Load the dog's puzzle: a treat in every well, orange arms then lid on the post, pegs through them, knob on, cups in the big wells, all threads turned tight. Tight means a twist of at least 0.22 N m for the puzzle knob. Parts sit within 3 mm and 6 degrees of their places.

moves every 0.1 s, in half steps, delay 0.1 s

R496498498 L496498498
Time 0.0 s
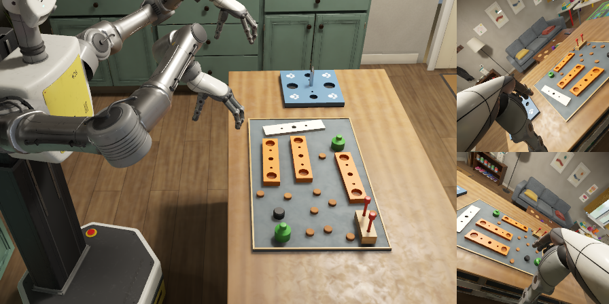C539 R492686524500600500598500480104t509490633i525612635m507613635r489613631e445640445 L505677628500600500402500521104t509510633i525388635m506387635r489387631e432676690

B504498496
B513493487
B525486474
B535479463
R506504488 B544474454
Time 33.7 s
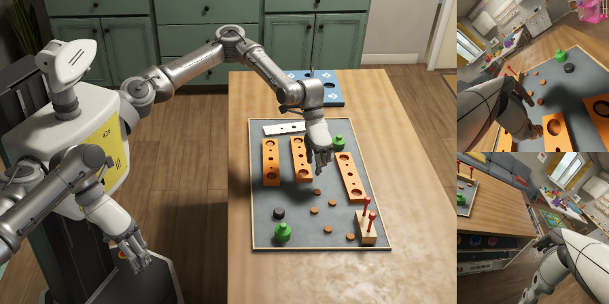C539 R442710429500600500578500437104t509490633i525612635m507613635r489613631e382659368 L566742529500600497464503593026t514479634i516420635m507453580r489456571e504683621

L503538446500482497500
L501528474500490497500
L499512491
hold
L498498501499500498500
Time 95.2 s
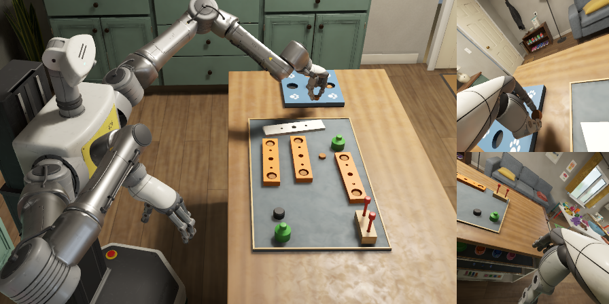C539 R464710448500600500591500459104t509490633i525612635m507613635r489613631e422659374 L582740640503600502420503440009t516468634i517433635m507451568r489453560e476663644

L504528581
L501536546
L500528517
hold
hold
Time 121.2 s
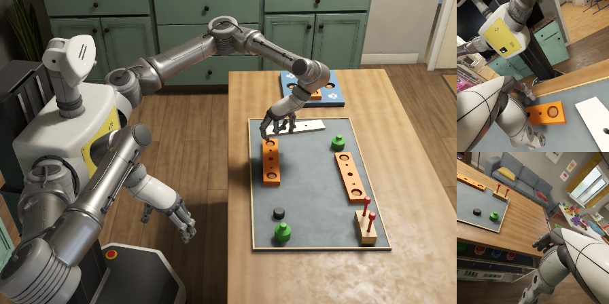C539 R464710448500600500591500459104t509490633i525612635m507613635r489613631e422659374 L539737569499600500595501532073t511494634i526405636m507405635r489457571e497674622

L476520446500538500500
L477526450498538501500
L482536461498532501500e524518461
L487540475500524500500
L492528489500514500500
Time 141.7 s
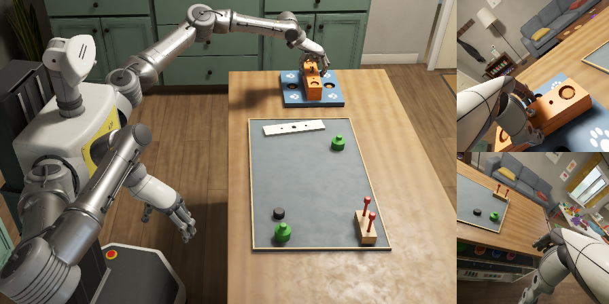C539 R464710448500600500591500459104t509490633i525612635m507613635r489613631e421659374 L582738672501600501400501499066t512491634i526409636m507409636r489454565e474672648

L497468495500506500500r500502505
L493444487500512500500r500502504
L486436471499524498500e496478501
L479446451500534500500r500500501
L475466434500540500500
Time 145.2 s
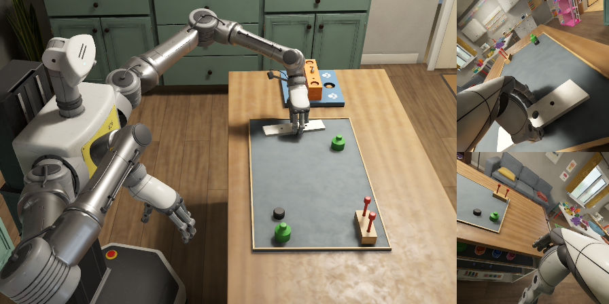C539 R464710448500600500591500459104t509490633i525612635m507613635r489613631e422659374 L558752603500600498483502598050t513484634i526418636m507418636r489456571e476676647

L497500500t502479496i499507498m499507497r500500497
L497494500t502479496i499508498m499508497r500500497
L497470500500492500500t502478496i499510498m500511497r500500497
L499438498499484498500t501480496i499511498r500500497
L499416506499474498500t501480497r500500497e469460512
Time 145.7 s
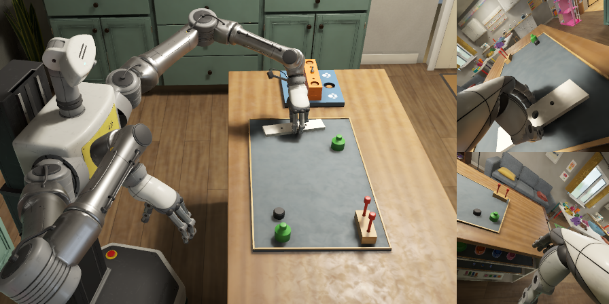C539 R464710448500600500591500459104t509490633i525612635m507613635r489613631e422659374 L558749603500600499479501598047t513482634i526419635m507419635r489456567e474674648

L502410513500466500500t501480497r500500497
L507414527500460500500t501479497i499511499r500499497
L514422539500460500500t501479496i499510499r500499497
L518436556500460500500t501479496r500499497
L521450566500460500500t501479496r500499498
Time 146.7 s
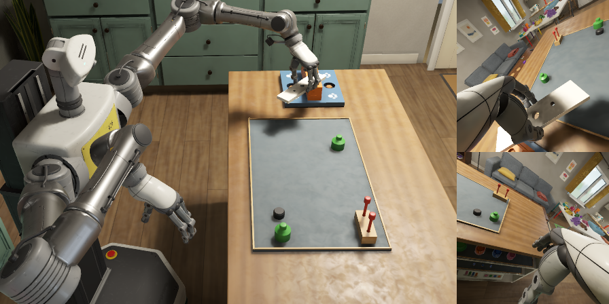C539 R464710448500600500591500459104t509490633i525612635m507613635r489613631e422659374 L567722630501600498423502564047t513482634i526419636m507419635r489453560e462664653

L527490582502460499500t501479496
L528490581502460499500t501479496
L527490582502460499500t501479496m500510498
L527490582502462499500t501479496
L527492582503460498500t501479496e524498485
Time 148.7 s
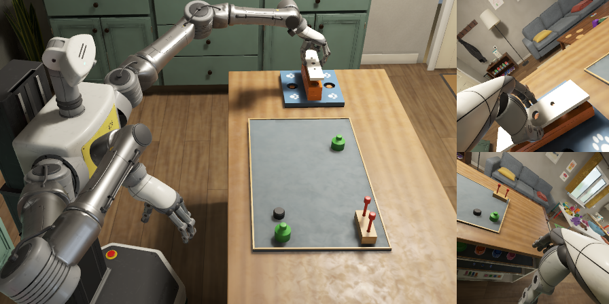C539 R464710448500600500591500459104t509490633i525612635m507613635r489613631e422659374 L582727672501600499400501498047t513482634i526419636m507419635r489453560e473670648

L497528500t500479496
L496520498t500479496
L496510498t500479496
Lt500479496m500510498
Lt500479496
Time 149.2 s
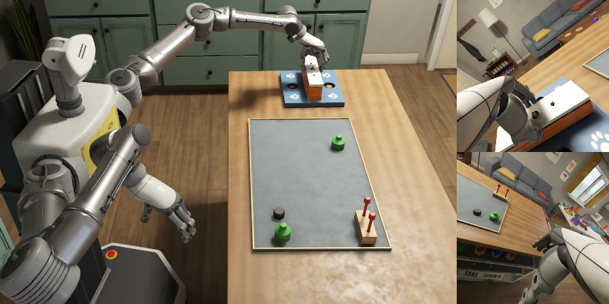C539 R464710448500600500591500459104t509490633i525612635m507613635r489613631e422659374 L582733672501600499400501498047t513482634i526419636m507419635r489453560e473672648

Lt500479496
Lt500489499i500505500m500505499
L497498500t500501500i500501500m500500499
Li500499500
Lm500499500
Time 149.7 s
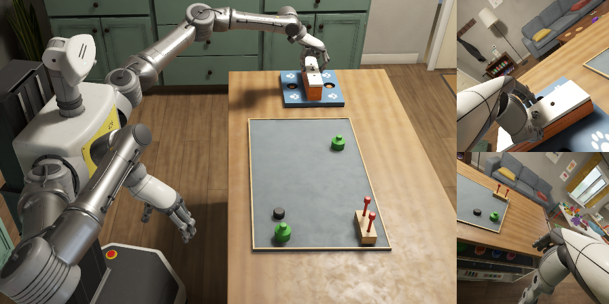C539 R464710448500600500591500459104t509490633i525612635m507613635r489613631e422659374 L582733673501600499400501498049t513484634i526419636m507418636r489453560e473672648

Lt500500499i500499500
Lt500501500i500499500m500499500
Lt499504500i500495500m500495500
Lt499507500i500491500m499491500r500502505
L498498497t499505500
Lt500502500r500501506
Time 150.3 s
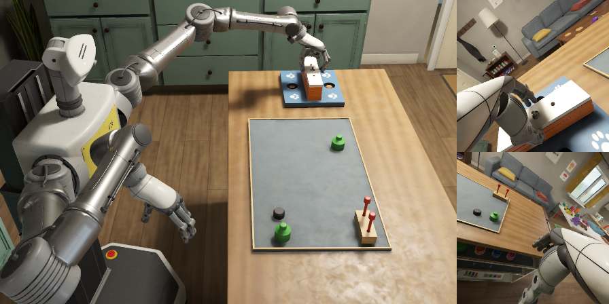C539 R464710448500600500591500459104t509490633i525612635m507613635r489613631e422659374 L582733673501600499400501498064t512490634i526410636m507410636r489455564e473672648

L498482494r500501506
L498452487r500501505
L499432464r500502504e494468495
L500436428r500501502
L504452399
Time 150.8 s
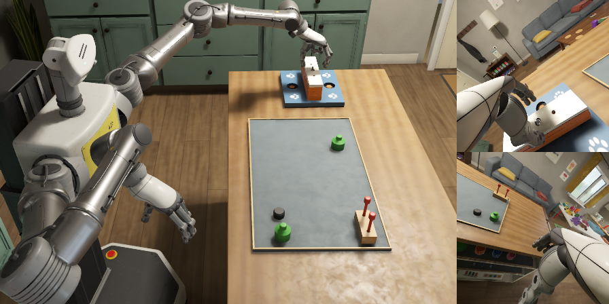C539 R464710448500600500591500459104t509490633i525612635m507613635r489613631e421659374 L583722663501600499400501498065t512490634i526409636m506408636r489457571e471666648

L506472388500502500500
L506486385
L505496383e511486487
L505496380e518482480
L505496383
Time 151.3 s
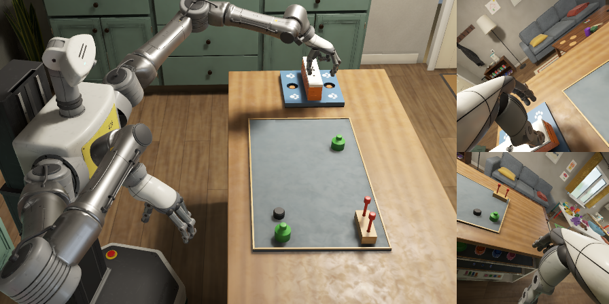C539 R464710448500600500591500459104t509490633i525612635m507613635r489613631e422659374 L585720636501600500400501499065t512490634i526409636m506408636r489457571e471662647

L505496383
L505496383500502500500
L506496382
L506496382498502501500e540490459
L506496382e542490455
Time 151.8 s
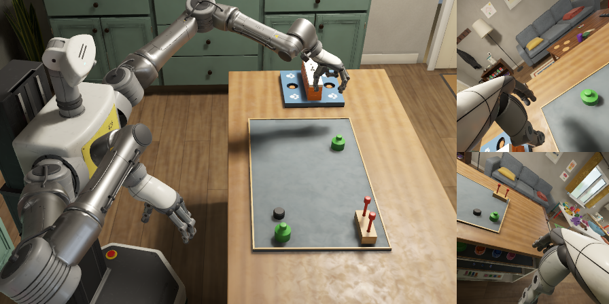C539 R464710448500600500591500459104t509490633i525612635m507613635r489613631e422659374 L587719607501600500400501500065t512490634i526409636m506408636r489457571e478659640

L505496383500502500500e542490452
L505496383e544494449
L506496385e545494443
L506496385e546494437
L505496383e545494433
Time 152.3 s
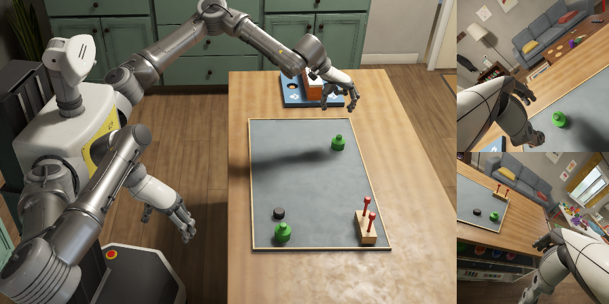C539 R464710448500600500591500459104t509490633i525612635m507613635r489613631e422659374 L590719577501600500400501501065t512490634i526409636m506408636r489457571e489657627

L503496384500502500500e543496430
L505496383e544498424
L506496385e543500420
L506496385e541504416
L506496385e537506412
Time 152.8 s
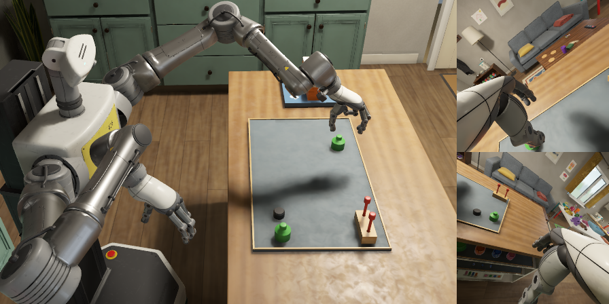C539 R464710448500600500591500459104t509490633i525612635m507613635r489613631e422659374 L592718547500600500400500501065t512490634i526409636m506408636r489457571e499656608

L506496385500502500500e532506408
L506496385e529506403
L505496383e525510398
L506496385e521514396
L504498386e516518392
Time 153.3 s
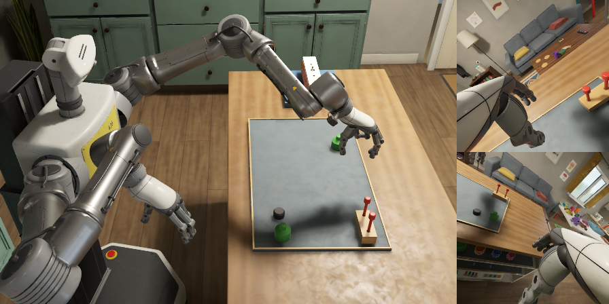C539 R464710448500600500591500459104t509490633i525612635m507613635r489613631e422659374 L594718517500600500400500502065t512490634i526409636m506408636r489457571e506657583

L506502388499502498500e514526389
L506510388e508532384
L504522403
L503538432
L502538464
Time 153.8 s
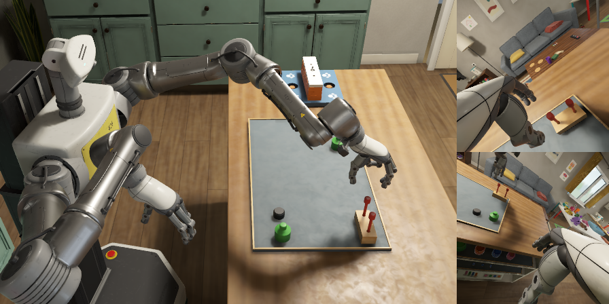C539 R464710447500600500591500459104t509490633i525612635m507613635r489613631e422659374 L596722491500600500400500503065t512490634i526409636m506408636r489457571e508665558

L500520490
hold
hold
hold
hold
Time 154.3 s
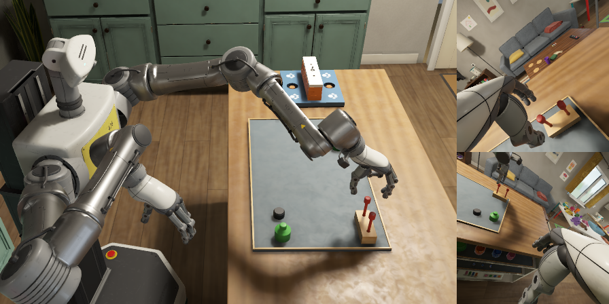C539 R463710448500600500591500459104t509490633i525612635m507613635r489613631e422659374 L596725489500600500400500503065t512490634i526409636m506408636r489457571e508666557

hold
L497500507
L497500507
L499500506
hold
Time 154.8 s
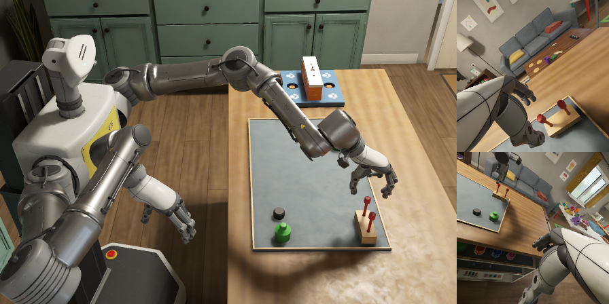C539 R464710448500600500591500459104t509490633i525612635m507613635r489613631e422659374 L596726490500600500400500503065t512490634i526409636m506408636r489457571e508667557

hold
L497500502m500501500
L495512503t501496500i500503500m500504500
L494524502503500500500t501493500i500506500m500508500
L496526501t502490500i500510499m500510499
L498520501t502489500i500511499m500511499
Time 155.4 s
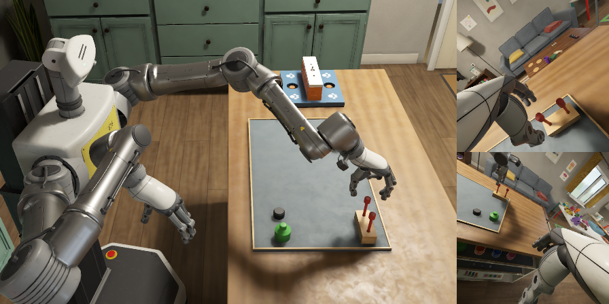C539 R464710448500600500591500459104t509490633i525612635m507613635r489613631e422659374 L596729490500600501400500503056t513486634i526413636m506414636r489457571e509669557

L498512504t502490500i500511500m500511500
Lt502491500i500511500m500511500
Lt501491500i500511500m500511500
Lt501491500i500511500m500511500
Lt502491500i500510500m500505500
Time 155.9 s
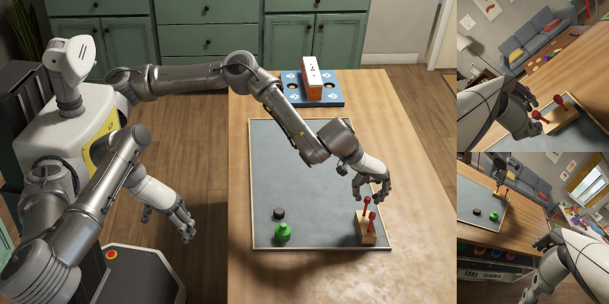C539 R464710448500600500591500459104t509490633i525612635m507613635r489613631e422659374 L596731490500600501400500503024t515471634i526430635m506431635r489457571e509669557

Lt501491500i500505500m500505500
Lt500501500i499501500m500502500
Lt500497499i499503499m500504499r500500499
Lt500494497i498506498m500505498r500500497
Lt500492497i499505498
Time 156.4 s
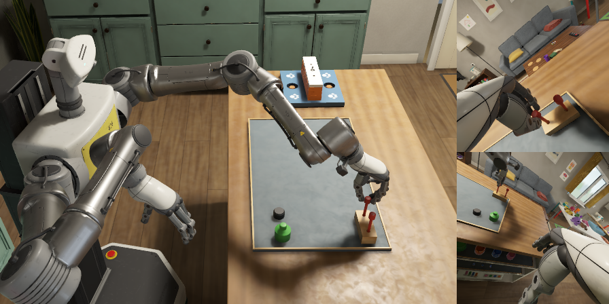C539 R464710448500600500591500459104t509490633i525612635m507613635r489613631e422659374 L596731490500600501400500503012t516465634i526437635m506438635r489457571e509669557

Lt500494498i499503499m500502499r500500497
L497492502t500494498i500503499m500502499r500500497
L497466502t500494498r500500497
L498434504t500493499i499505499m500503499r500500497
L497408517t500493499r500499497e488458501
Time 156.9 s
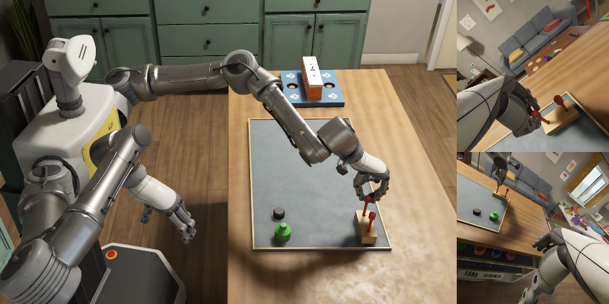C539 R464710448500600500591500459104t509490633i525612635m507613635r489613631e422659374 L596725490500600501400500503010t516464633i526437635m507439635r489457565e508667557

L494400533t500493499r500499497e487450517
L494412563500498500500t500491497i499506498m500504498r500499497e489452547
L493436589t500492497r500499498e492460575
L492458609500496500500t500490497m500505498r500499498e492466592
L491478617t500489497i499506498r500499499e491478600
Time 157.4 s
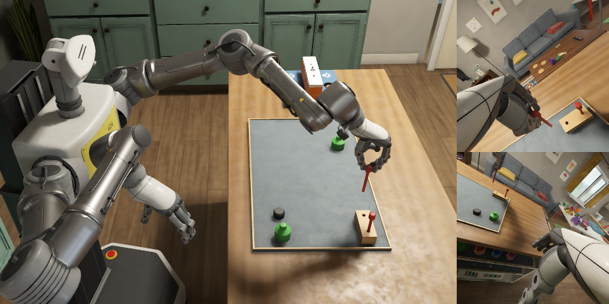C539 R464710448500600500591500459104t509490633i525612635m507613635r489613631e422659374 L595707504501600501400501502010t516464634i525438635m507439634r489455561e505654572

L489488619500496500500t500488496i499507497m500505498r500498499e488486600
L491492617t500488497e484490595
L491494617t500488497i499507498e481494590
L491494617500498500500t500488497m499506498e479498587
L491496617500496500500t500489497i499506498m499505498e475500582
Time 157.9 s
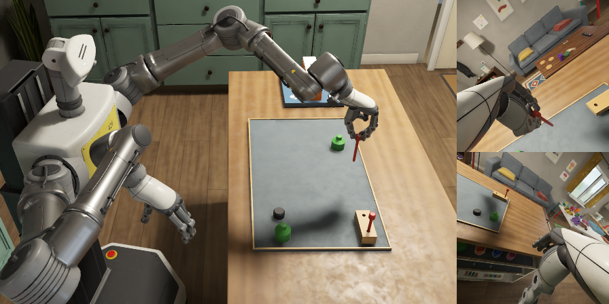C539 R464710448500600500591500459104t509490633i525612635m507613635r489613631e421659374 L593705533502600501400502500009t516464634i526438635m507439635r489453560e500650598

L491494617t500491497e472500577
L491494617500496503500t500492497i498505498m500503498
L490494616t500492498m500503499
L490494616500496500500t500492498
L491494615t500492498e465506562
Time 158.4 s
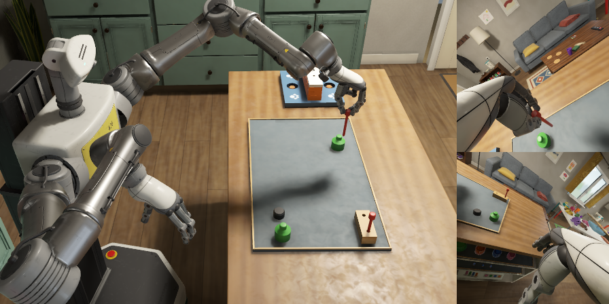C539 R464710448500600500591500459104t509490633i525612635m507613635r489613631e421659374 L591704563501600500400501497009t516464634i525438635m506440635r489453560e491651619

L491494615500498500500t500492498e465506557
L490492616500498500500t500491497e465508554
L491494617500496500500t500489497i499506498m500504498e465510550
L491494615t500488496i499507498e467510543
L491494615502496499500t500488496m500505498e469510539
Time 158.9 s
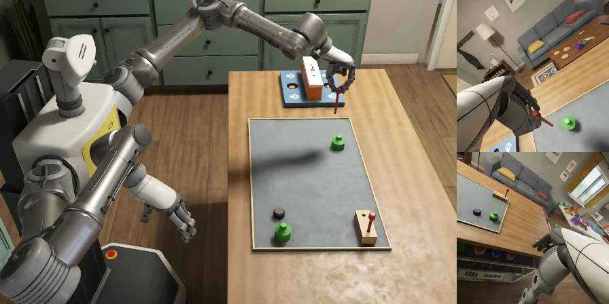C539 R464710448500600500591500459104t509490633i525612635m507613635r489613631e421659374 L589703593502600500400502494009t516464634i525438635m506440635r489453560e481653633

L491492615t500488496
L490492616502496499500t500488496
L490494613t500488496
L490494613500496500500t500489496
L490492613t500489496e483506517
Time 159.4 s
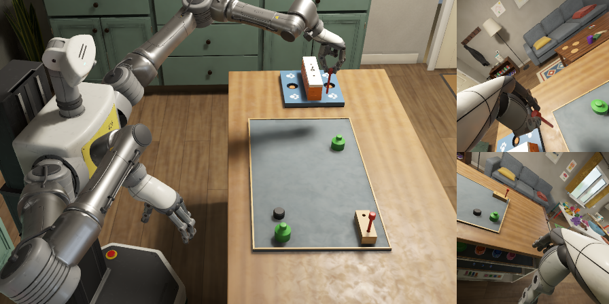C539 R464710448500600500591500459104t509490633i525612635m507613635r489613631e422659374 L587702622502600501400502492009t516463634i526438636m507440635r489453560e473656643

L490492613t500489496e485504513
L490492613502496499500t500488496
L490492613t500488497
L491494615502496499500t500489497
L491494615t500489497
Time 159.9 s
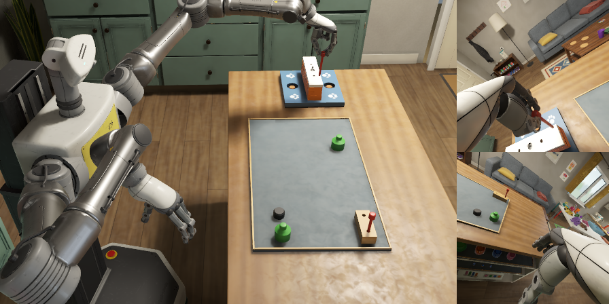C539 R464710448500600500591500459104t509490633i525612635m507613635r489613631e422659374 L585700651503600500401503489009t516464633i526438636m507440635r489453560e470659646

L490496613502496499500t500488496
L489502611t500488496
L491512605502496499500t500488496e546520472
L493526579t500489497
L495534545t500489497
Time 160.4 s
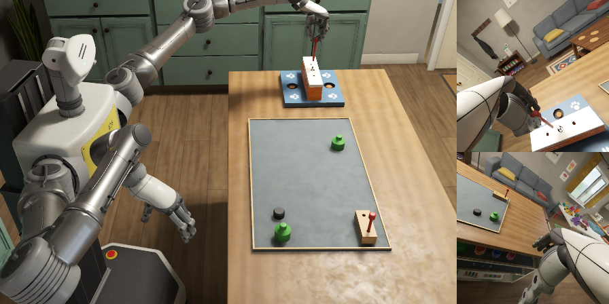C539 R464710448500600500591500459104t509490633i525612635m507613635r489613631e422659374 L583702680503600500401503486009t516464633i526438636m507440635r489453560e477663642

L497526520t500489497
L495508506t499491498m500504498
L496496498t499493498i499505498m500503498
Lt499493498
Lt499492498
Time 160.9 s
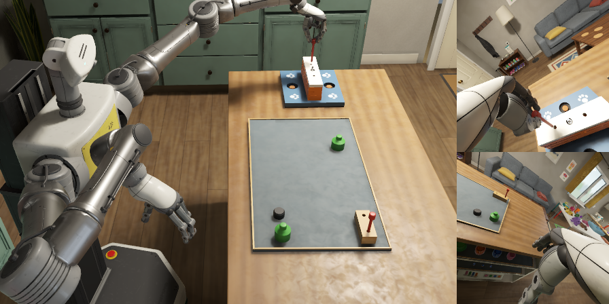C539 R464710448500600500591500459104t509490633i525612635m507613635r489613631e421659374 L582707684503600501401503486009t516464634i526438635m507440635r489453560e478666642

Lt499492498
Lt499492497
L497496495t499492497
L494496492t499492497
Lt499492498
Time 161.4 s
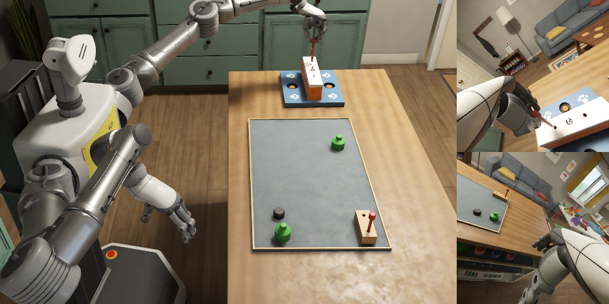C539 R464710448500600500591500459104t509490633i525612635m507613635r489613631e421659374 L583707684503600501401503486009t516464634i526438635m507440634r489453560e477665643

Lt499492498m500502499
L498496497t499492498
Lt499492498
Lt499492498
L494502495t499492498m500503499
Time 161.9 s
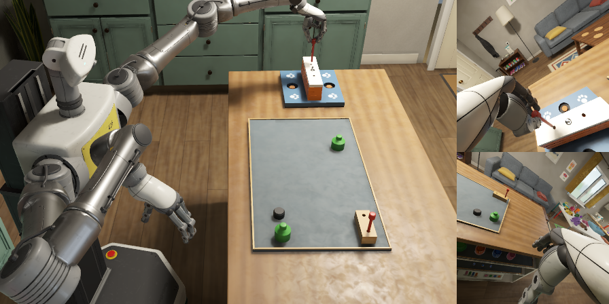C539 R464710448500600500591500459104t509490633i525612635m507613635r489613631e421659374 L582707684503600501401503486009t516464634i526438635m507440635r489453560e477665643

L493506493t499492498
Lt499492498
Lt499492498
Lt499492498
Lt499492498
Lt499492498
